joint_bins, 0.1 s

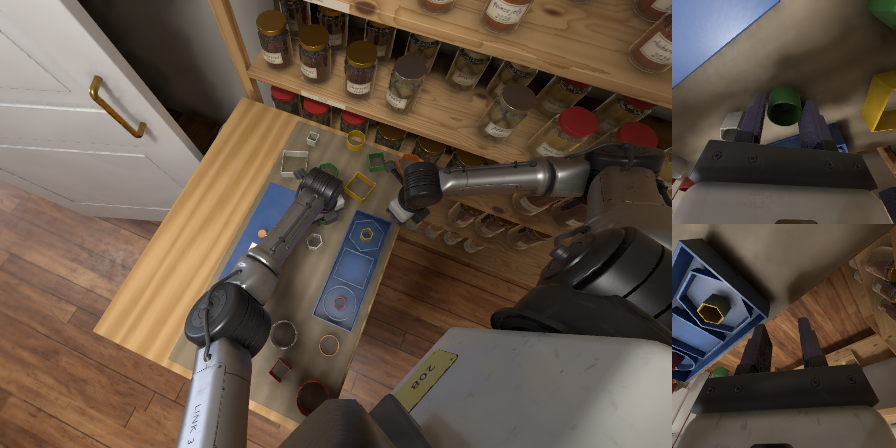R joints -6 62 -32 127 44 -80 53, 274 -338 93, 0 0 -100, -8 -100 0, 35. L joints 50 -17 -89 51 52 -77 58, 424 -196 44, 0 0 -100, -26 -97 0, 42. Torso joints 535. Base. Camera 199 -35 795, 23 -21 -95, -67 -74 0

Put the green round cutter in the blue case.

128 128 128 128 128 128 128 95 128 128 128 128 128 128 128 68 128 128 128 128
